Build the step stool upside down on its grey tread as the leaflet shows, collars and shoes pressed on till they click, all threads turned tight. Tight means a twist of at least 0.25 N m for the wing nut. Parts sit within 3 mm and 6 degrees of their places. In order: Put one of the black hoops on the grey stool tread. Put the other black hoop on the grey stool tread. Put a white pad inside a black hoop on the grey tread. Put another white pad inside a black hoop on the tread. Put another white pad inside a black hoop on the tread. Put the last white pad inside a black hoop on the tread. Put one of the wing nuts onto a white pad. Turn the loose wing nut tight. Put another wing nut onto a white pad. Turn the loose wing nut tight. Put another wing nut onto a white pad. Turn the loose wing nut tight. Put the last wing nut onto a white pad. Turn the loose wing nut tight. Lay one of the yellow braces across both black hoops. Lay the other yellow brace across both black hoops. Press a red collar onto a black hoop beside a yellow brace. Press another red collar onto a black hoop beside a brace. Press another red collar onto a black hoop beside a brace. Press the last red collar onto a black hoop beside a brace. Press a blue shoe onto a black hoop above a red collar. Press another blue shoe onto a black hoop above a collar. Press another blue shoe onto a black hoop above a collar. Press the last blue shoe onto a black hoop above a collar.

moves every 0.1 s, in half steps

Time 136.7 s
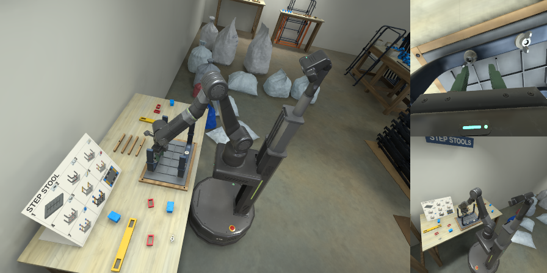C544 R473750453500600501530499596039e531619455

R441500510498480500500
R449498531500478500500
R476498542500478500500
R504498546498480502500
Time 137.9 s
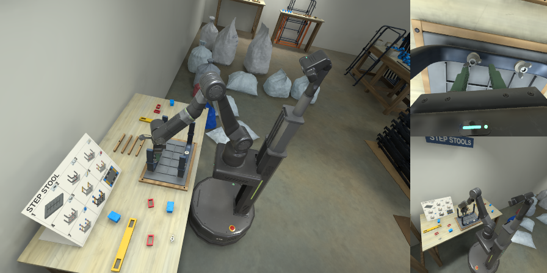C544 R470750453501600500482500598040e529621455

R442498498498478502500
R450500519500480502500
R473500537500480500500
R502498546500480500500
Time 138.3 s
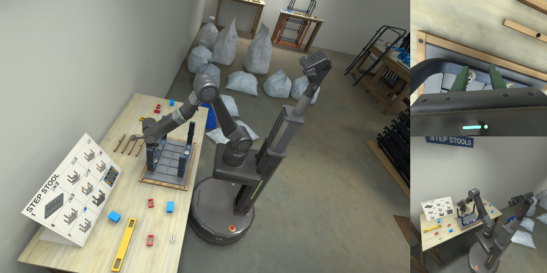C544 R460750456501600500467500594040e523624456

R528498542500480502500
R547498528500478502500
R551498505500478500500
R542498482500478500500
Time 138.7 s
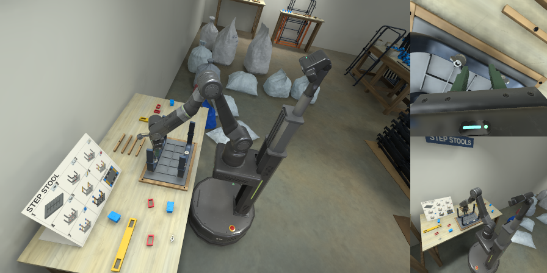C544 R468750461500600500452500588040e527621459

R522500462500480500500
R497500450500480498500
R471500453500478498500
R450500465500478500500
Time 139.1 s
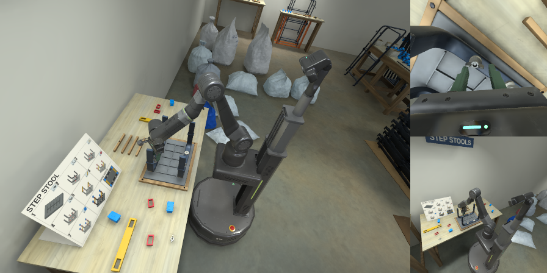C544 R467750453501600500439500579040e527622455

R446500485500480500500
R455500512500480500500
R473498535498478502500
R497498549498478502500
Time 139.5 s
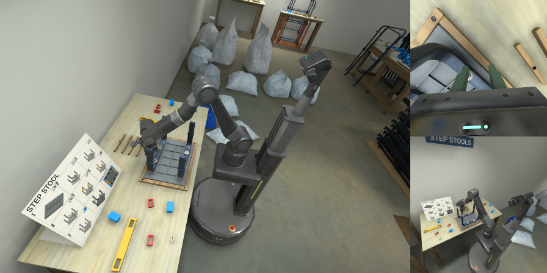C544 R458751453500600500427500568040e522625455

R523498548500480500500
R541498534500480500500
R547498512500478500500
R543498486502478500500
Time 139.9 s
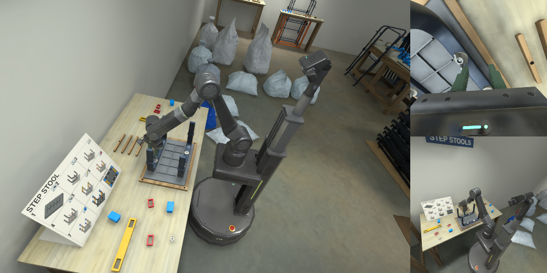C544 R464751460500600499417500556040e525622459

R525500463502478500500
R499500450500480500500
R492502457500484500500
R506502479
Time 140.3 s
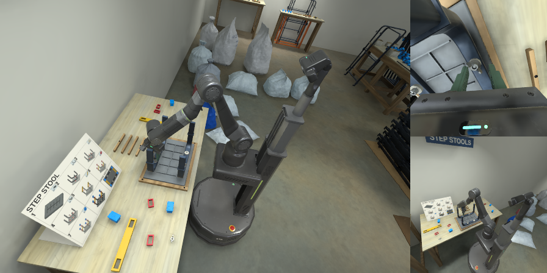C544 R466751452500600501410500543040e527622454

R516504496
R510510503
R504514502
hold
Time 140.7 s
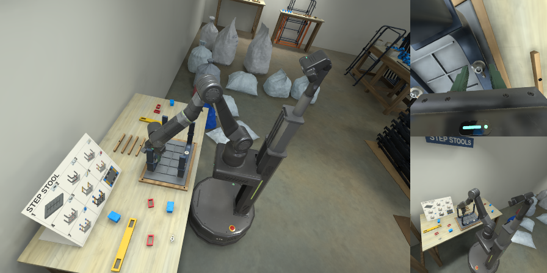C544 R468753451500600500409500542040e526623453

hold
hold
R500498500500500500460
hold
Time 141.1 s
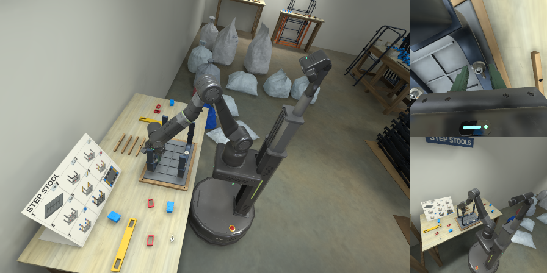C544 R468753451500600500409500542040e526623453

hold
hold
hold
hold
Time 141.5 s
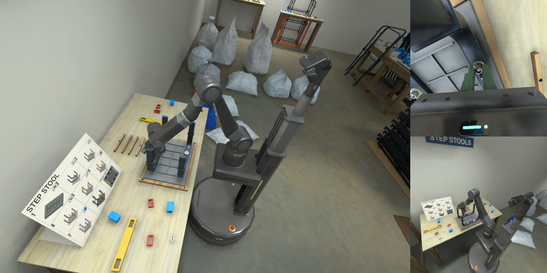C544 R468753451500600500409500542014e526623453

hold
hold
R502500502500520500500
R502500502500554500500
R502500502500580500500
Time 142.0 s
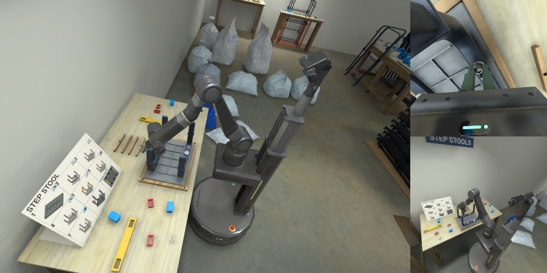C544 R468753451500600500419500558014e526623453

R502498502500588500500
R502498502500588500500
R502498502500588500500
R502498502500588500500
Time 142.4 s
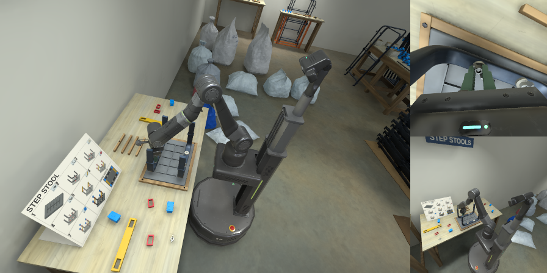C544 R468753451500600500472500596014e526623453

R502498502500588500500
R502498502500570500500
R502498502500536500500
hold
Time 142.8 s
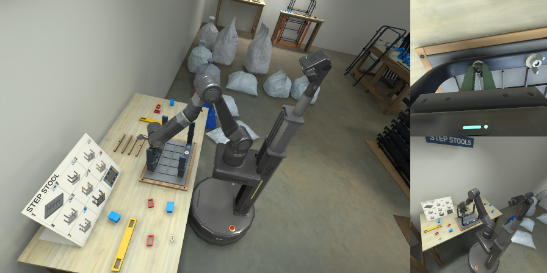C544 R468753451500600500517500599014e526623453

hold
R502498502500504500528
hold
hold
hold
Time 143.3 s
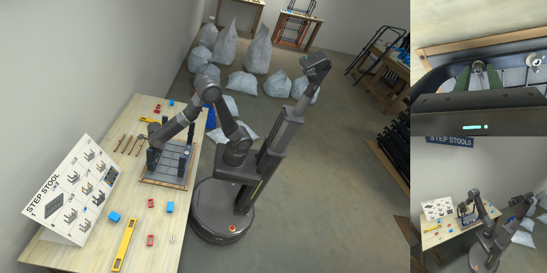C544 R468753451500600500518500598042e526623453

hold
hold
R502496502
R502476502
R502452500
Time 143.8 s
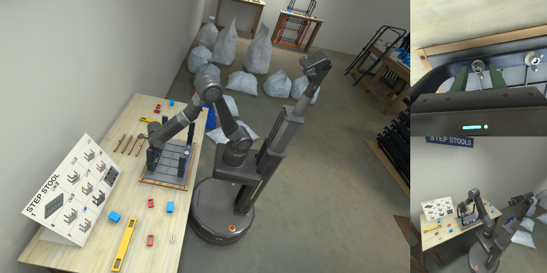C544 R468751451501600500519500598042e527622454

R500420500
R500396500
R502384502
R502384502500498500500
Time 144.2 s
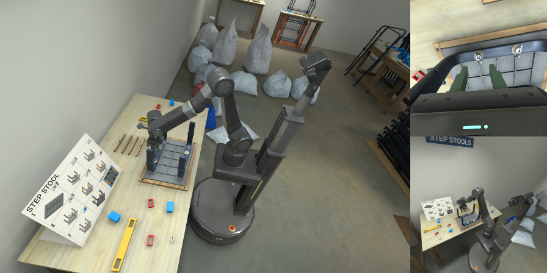C544 R468731451500600500519500598042e539614458

R502382498
R503384494500498500500
R509386485500496500500
R513394471500492500500
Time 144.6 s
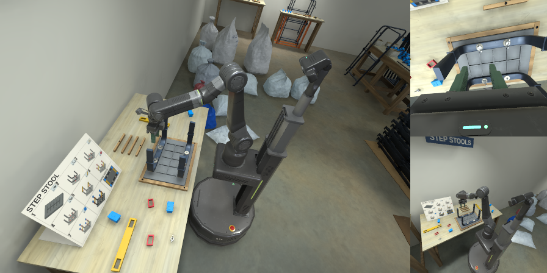C544 R468709450500600500517500598042e552608461

R525422441500482500500
R534456416500470500500
R539498402500462500500
R539530400500458500500
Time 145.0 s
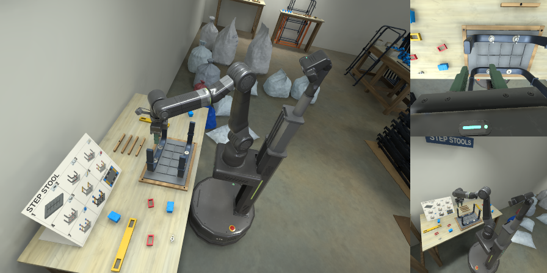C544 R475695433499600500497500600042e559606458

R539544400500452498500
R541546402500448498500
R541546402498448500500
R541544402498446500500
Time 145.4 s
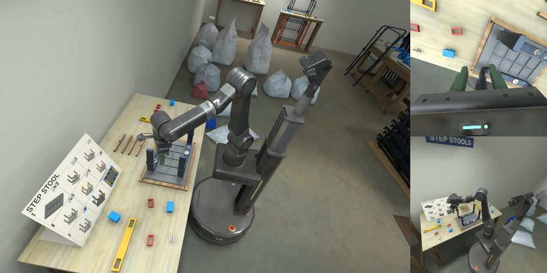C544 R482704414500600501465499593042e558608450

R541544404498444500500
R539546404498444500500
R539548404498444500500
R539548404500446500500
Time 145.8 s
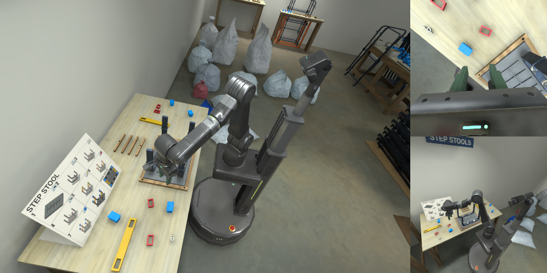C544 R492716389500600500426500567042e556612438

R539550406500448500500
R539552406498450500500
R537554408498454500500
R538556410498460498500
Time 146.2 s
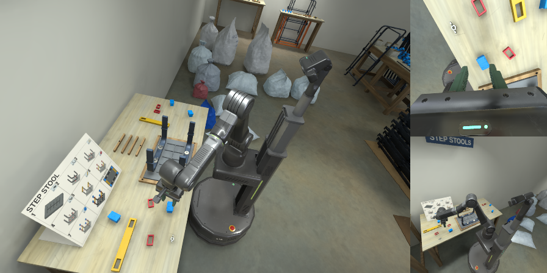C544 R499726371500600501408499538042e555619423

R536562412498464498500
R532566419498468500500
R528566433500478500500
R521560450500486500500
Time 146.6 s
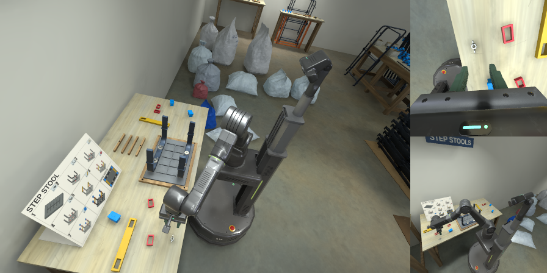C544 R506740352500600500401500513042e555630409

R513548471498492500500
R505532487
R502516498
hold
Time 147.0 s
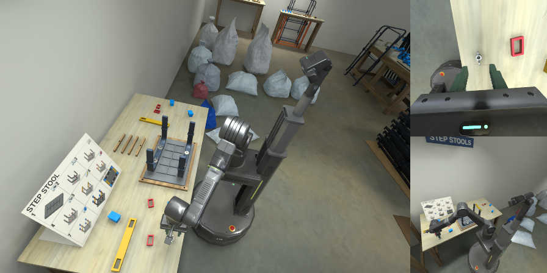C544 R508750346500600500400500508042e554634403

hold
hold
R500520500500498500500
R500544498
R500556498500498500500
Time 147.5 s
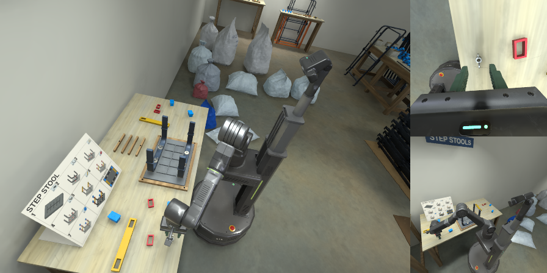C544 R508755345500600500400500507042e553637401

R502554498
R502546500
R500534502
R500516502
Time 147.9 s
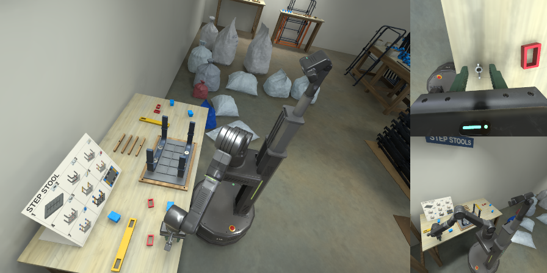C544 R508765345500600500400500507042e551643397

hold
hold
hold
R500498502500498500460
R500498502500498500460
